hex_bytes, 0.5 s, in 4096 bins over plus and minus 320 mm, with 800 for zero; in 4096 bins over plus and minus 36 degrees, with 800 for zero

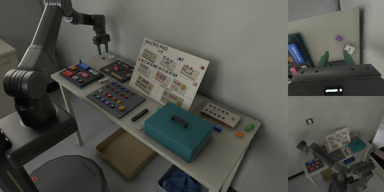R -298 684 1375, 0 100 0, 74 0 68, 48. Base. Camera 759, -1 62 78, 100 1 0

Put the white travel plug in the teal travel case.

7C98ED8377FB7E3C57906800800800
